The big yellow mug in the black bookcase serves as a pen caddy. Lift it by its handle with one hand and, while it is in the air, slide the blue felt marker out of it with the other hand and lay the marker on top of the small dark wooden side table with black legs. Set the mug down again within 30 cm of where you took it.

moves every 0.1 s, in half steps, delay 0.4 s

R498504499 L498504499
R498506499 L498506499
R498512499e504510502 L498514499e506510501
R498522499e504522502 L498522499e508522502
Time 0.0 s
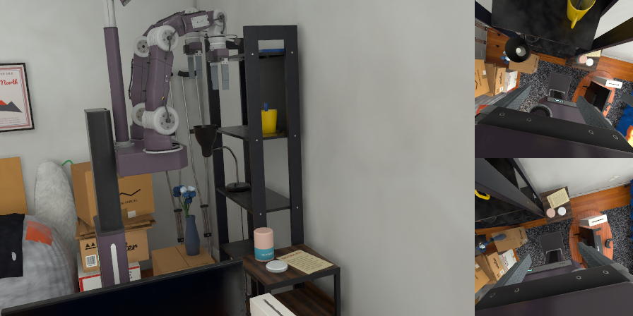C512 R483519688500600500536500407110e435473650 L454507747500600500536500407110e401472733

R500532500e504532502 L498532499e508532502
R500540500e504538502 L500542500e506538501
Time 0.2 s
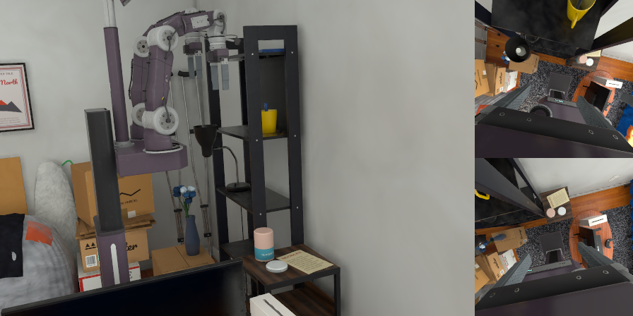C512 R483519688500600500536500407110e435473650 L454507747500600500536500407110e401472733

R498550499e502542501 L500550500e502542501
R499554497e500542500 L498554499e500542500
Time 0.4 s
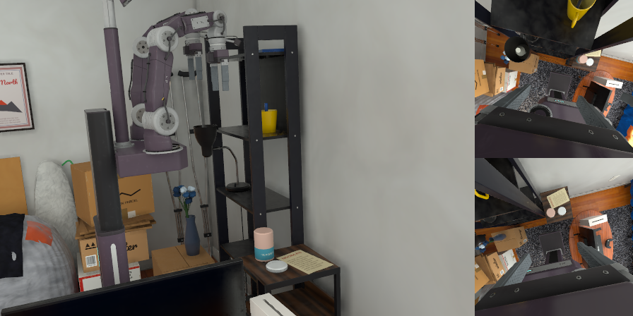C512 R483522688500600500536500407110e435475650 L454509747500600500536500407110e400474733

R499552497e500542500 L498552499e500542500
R498546499e502542501 L498546499e504542500
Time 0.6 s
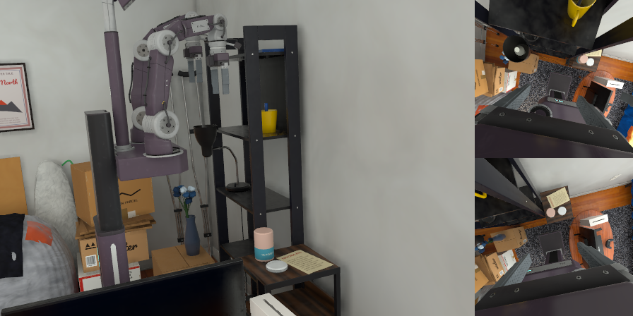C512 R483526688500600500536500407110e435479650 L454514747500600500536500407110e400478733

R498544499e504542502 L498544499e506542501
R500544500e504542502 L498546499e506542501
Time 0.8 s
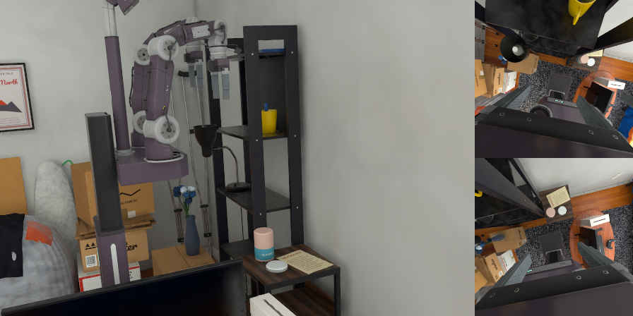C512 R483530688500600500536500407110e435481650 L454518748500600500536500407110e400481733

R500542500e504542502 L500544500e506542501
R498544499e504542502 L500544500e506542501
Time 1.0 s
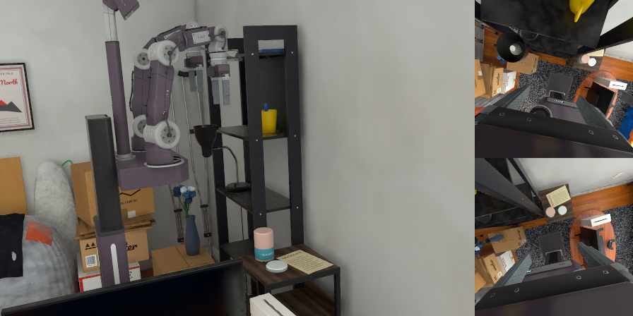C512 R483536688500600500536500407110e435488650 L454524747500600500536500407110e399487733

R498544499e504542502 L498542499e508542502
R498544499e504542502 L498544499e506542501
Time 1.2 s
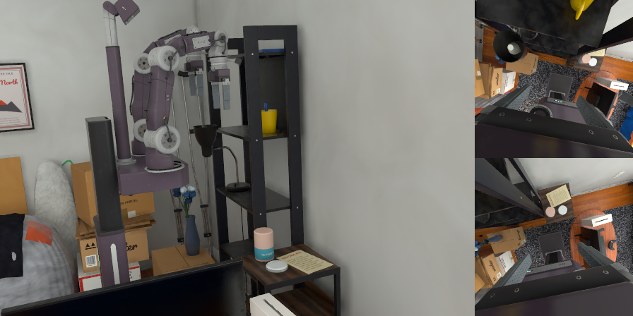C512 R483541688500600500536500407110e435492650 L454529747500600500536500407110e399492733

R498542499e504542502 L499544497e506542501
R500544500e504542502 L498546499e506542501
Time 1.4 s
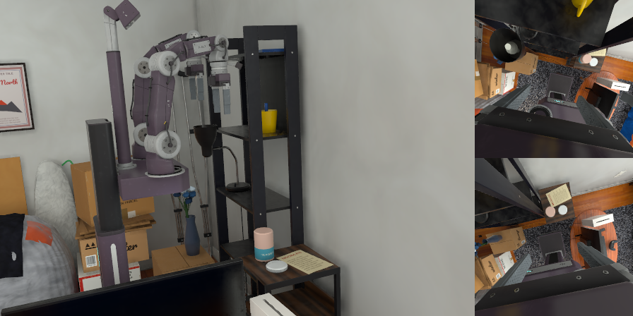C512 R483545688500600500536500407110e435497650 L454533748500600500536500407110e399496733

R500544500e504542502 L498542499e506542501
R498544499e504542502 L498544499e506542501
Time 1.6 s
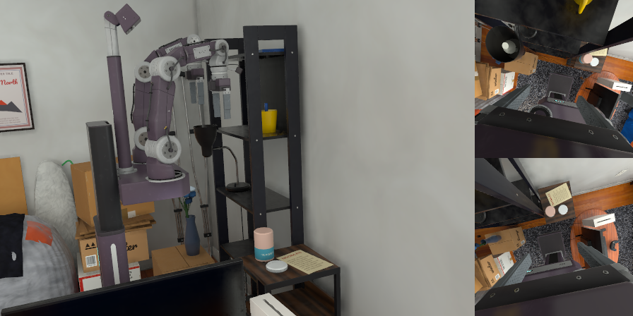C512 R483550688500600500536500407110e435501650 L454537747500600500536500407110e400501733

R498544499e502542501 L500544500e506542501
R499544497e504542502 L500544500e506542501
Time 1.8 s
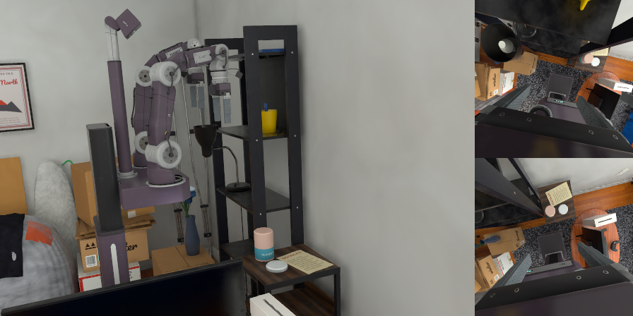C512 R483554688500600500536500407110e435506650 L454542747500600500536500407110e399505733

R501546498e504542502 L498546499e506542501
R500546500e504542502 L498546499e504542500
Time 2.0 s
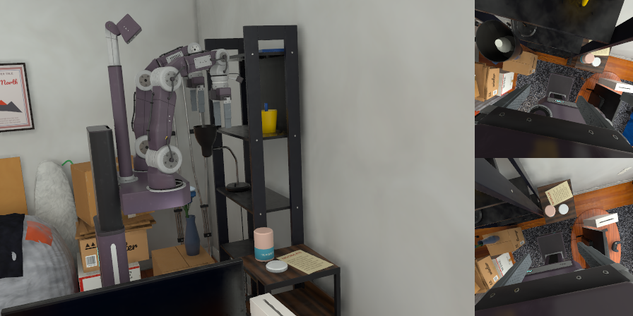C512 R483557688500600500536500407110e435508650 L454545747500600500536500407110e399508733

R498542499e504542502 L498544499e506542501
R498542499e502542501 L498544499e506542501
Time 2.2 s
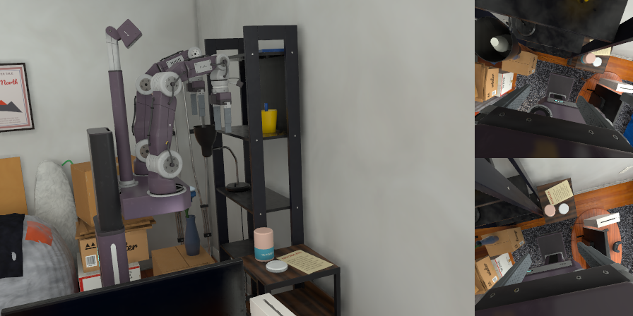C512 R483563688500600500536500407110e435515650 L454551747500600500536500407110e400514733

R498544499e502542501 L498544499e506542501
R498540499e504542502 L498540499e508542502
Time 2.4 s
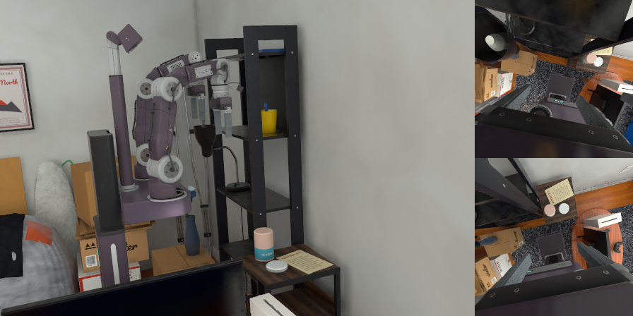C512 R483568688500600500536500407110e435519650 L454555747500600500536500407110e399519733

R500532500e506542505 L500532500e514542503
R500522500e506530505 L500522500e513530505
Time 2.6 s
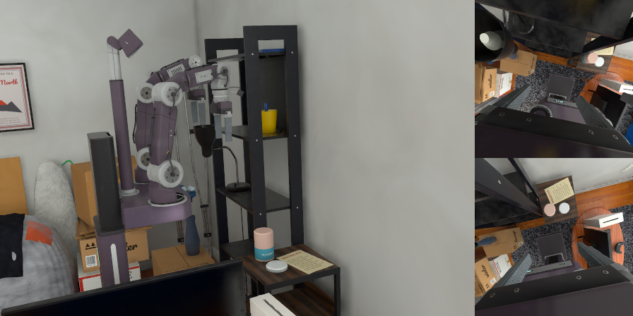C512 R483571688500600500536500407110e435521650 L454559747500600500536500407110e399521733

Re504514504 Le508514502
hold
